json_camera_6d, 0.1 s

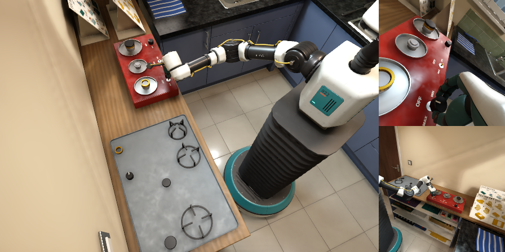R -118 -284 1239, 0 49 87, -24 -85 48, 25, tips 15 25 124, 24 66 125, 6 66 125, -10 43 56, -22 41 51. Base. Camera 1975, 0 -49 -87
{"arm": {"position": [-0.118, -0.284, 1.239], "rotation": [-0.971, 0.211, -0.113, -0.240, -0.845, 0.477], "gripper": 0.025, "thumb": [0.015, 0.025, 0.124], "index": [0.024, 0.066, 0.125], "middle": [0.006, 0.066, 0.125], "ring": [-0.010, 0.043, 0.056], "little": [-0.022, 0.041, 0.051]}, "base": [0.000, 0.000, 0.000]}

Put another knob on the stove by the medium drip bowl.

{"arm": {"position": [-0.118, -0.286, 1.248], "rotation": [-0.977, 0.190, -0.099, -0.214, -0.854, 0.474], "gripper": 0.011, "thumb": [0.016, 0.042, 0.120], "index": [0.023, 0.058, 0.123], "middle": [0.006, 0.058, 0.123], "ring": [-0.010, 0.043, 0.056], "little": [-0.021, 0.041, 0.051]}, "base": [0.000, 0.000, 0.000]}
